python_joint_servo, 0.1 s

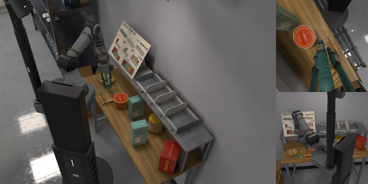R joints -37 54 58 111 -46 34 138, 428 -73 164, -28 -23 -93, -78 62 9, 36. Torso joints 939. Base. Camera -974 -605 1512, 72 15 -68, 24 -97 4
arm.servo_j([-0.647, 0.946, 1.007, 1.936, -0.811, 0.590, 2.409])
arm.gripper.move(0.036)
torso.move(0.939)
base.move(0.000, 0.000, 0.000)

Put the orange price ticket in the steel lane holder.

arm.servo_j([-0.741, 0.941, 1.130, 1.837, -0.790, 0.599, 2.609])
